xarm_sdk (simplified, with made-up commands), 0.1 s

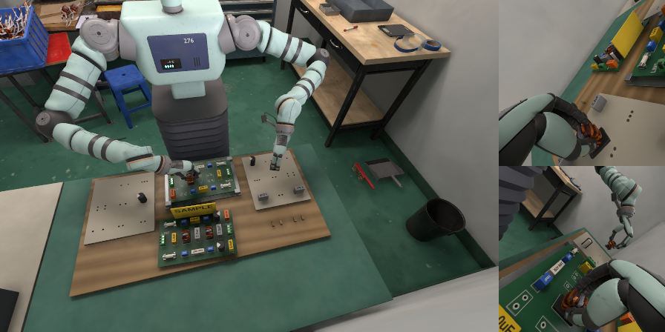R 404 -39 60, -1 15 -99, -3 99 15, 18, tips 12 23 104, 21 54 106, 6 54 106. L 435 271 98, 14 -5 -99, -92 35 -15, 12, tips 12 -28 104, 20 -53 105, 6 -53 105. Base. Camera 897 33 757, -57 17 -80, 23 97 5
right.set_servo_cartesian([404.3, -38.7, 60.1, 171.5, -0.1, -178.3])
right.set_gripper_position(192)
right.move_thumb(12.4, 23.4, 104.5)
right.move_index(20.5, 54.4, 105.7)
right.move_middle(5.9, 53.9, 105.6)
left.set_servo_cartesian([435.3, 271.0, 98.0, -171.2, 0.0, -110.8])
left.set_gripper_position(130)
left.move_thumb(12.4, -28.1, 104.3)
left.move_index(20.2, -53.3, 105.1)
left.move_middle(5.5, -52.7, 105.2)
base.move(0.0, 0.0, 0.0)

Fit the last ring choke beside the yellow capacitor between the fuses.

right.set_servo_cartesian([404.5, -39.6, 70.8, 171.5, -0.2, -178.5])
right.set_gripper_position(308)
right.move_thumb(12.5, 17.9, 104.4)
right.move_index(20.5, 59.0, 105.6)
right.move_middle(5.9, 59.4, 105.6)
left.set_servo_cartesian([427.5, 213.4, 98.9, -171.4, -0.2, -128.1])
left.set_gripper_position(0)
left.move_thumb(13.6, -37.4, 101.4)
left.move_index(19.6, -48.7, 103.9)
left.move_middle(5.4, -48.2, 103.3)
